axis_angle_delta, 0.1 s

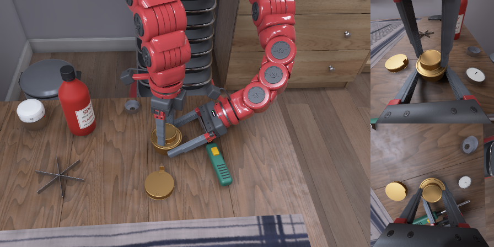R 671 -71 56, 0 0 -100, -93 38 0, 51. L 669 -62 16, 15 -88 -45, -99 -17 0, 63. Camera 1193 -94 697, -64 8 -76, 8 100 4

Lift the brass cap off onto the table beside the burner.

right position: -0.1 0.1 0.0; rotation: 0.00 0.00 1.00 31.0; gripper: 4.1
left position: 0.0 0.0 0.0; rotation: 0.62 0.49 -0.62 0.2; gripper: 5.4
